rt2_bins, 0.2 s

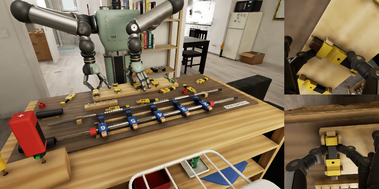R 409 -241 50, 5 1 -100, 0 100 1, 16, tips 0 -17 144, 23 80 145, 0 17 147, -23 80 145. L 459 0 50, 0 2 -100, -86 -51 -1, 57, tips 0 38 145, 23 -78 145, 0 -36 146, -23 -78 145. Base. Camera 1250 -247 424, -83 29 -47, 34 94 -2

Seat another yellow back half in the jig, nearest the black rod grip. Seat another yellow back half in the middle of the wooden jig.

0 128 128 128 128 128 128 213 128 124 128 128 130 128 128 131 128 128 130 127 128 128 128 128 128 128 131 128 132 128 128 127 128 128 125 128 128 128 128 128 128 128
